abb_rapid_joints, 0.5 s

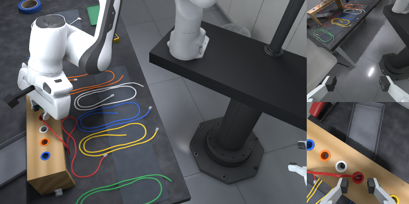R joints -30 28 17 113 -17 14 7, 742 -513 930, 45 -7 -89, -14 -99 0, 35. L joints 15 0 -7 147 77 55 27, 479 186 934, 4 -81 -59, -98 9 -19, 80. Camera 959 20 1579, -52 -32 -79, -53 85 1
T_ROB_R: MoveAbsJ [-30.0,28.3,16.7,112.7,-17.0,13.5,6.8], vmax, fine, tool0;
T_ROB_R: g_MoveTo 35.0;
T_ROB_L: MoveAbsJ [14.9,0.1,-7.1,147.3,76.5,55.0,26.6], vmax, fine, tool0;
T_ROB_L: g_MoveTo 80.0;

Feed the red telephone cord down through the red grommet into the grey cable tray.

T_ROB_R: MoveAbsJ [-33.2,21.8,20.6,114.1,-13.1,18.7,3.8], vmax, fine, tool0;
